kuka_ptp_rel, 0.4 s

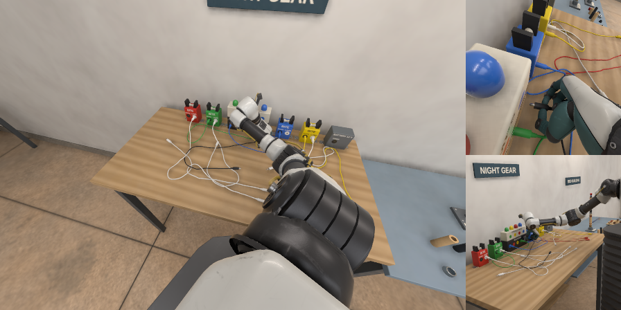R joints 15 49 72 21 -107 156, 330 -671 33, 28 -26 -93, -94 -25 -21, 2, tips 18 35 105, 19 57 108, 7 45 62, -10 43 56, -22 42 51. Torso joints 378. Base. Head -51 49. Camera 49 -67 627, 40 -51 -76, -78 -62 1

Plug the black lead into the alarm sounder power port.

PTP_REL {A1 2.80, A2 -0.63, A3 -3.88, A4 -2.06, A5 1.49, A6 -2.37}
GRIP(0.0)
